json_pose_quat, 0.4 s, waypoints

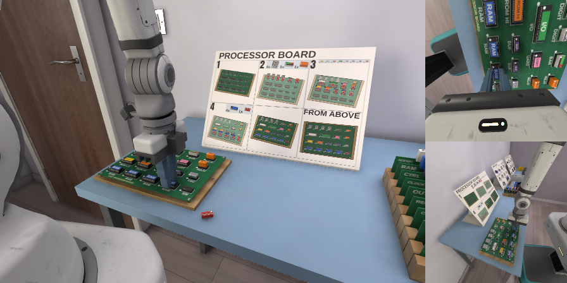R 373 -30 36, 0 0 -100, 97 -26 0, 14. Base. Camera -12 -221 324, 88 20 -44, 19 -98 -6
{"arm": {"position": [0.373, -0.030, 0.036], "rotation": [0.001, 0.792, 0.610, -0.001], "gripper": 0.014}, "base": [0.000, 0.000, 0.000]}

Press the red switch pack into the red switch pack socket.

{"arm": {"position": [0.373, -0.030, 0.035], "rotation": [-0.001, 0.792, 0.610, -0.004], "gripper": 0.025}}
